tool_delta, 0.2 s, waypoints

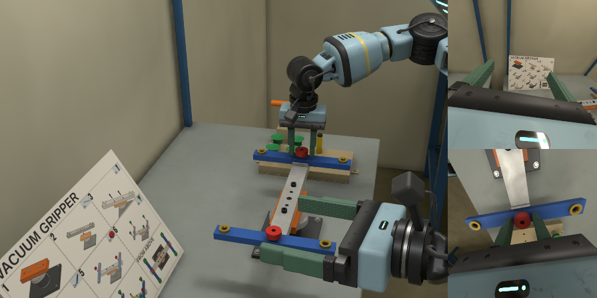R 167 669 1192, -1 100 0, -97 -1 25, 41. L 60 388 506, -89 8 45, 46 9 88, 110. Base. Camera 825, -2 48 88, 100 5 0

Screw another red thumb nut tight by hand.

R500500500500500448500 L500500500 B500500500
